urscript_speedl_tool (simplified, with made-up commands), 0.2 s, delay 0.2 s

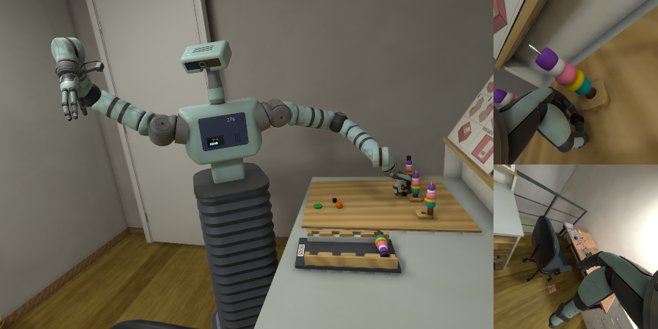R -482 52 865, 0 100 0, 19 0 -98, 81, tips 13 -10 103, 18 89 104, 3 90 105. L 569 552 1144, 0 100 0, -98 0 -19, 7, tips 14 -24 90, 15 -51 91, 5 -37 60. Base. Camera 565, -4 29 96, 99 13 0

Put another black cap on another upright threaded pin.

right: speedl(in_tool([0.002, 0.001, 0.000, 0.00, 0.00, 0.00]), a=5)
right: rq_move(0)
right: set_thumb([0.000, 0.000, 0.000])
right: set_index([0.000, 0.000, 0.000])
right: set_middle([0.000, 0.000, 0.000])
left: speedl(in_tool([-0.014, 0.067, -0.154, 0.00, 0.01, 0.26]), a=5)
left: rq_move(255)
left: set_thumb([0.000, 0.000, 0.000])
left: set_index([0.000, 0.000, 0.000])
left: set_middle([0.000, 0.000, -0.008])
set_base([0.000, 0.000, 0.00])
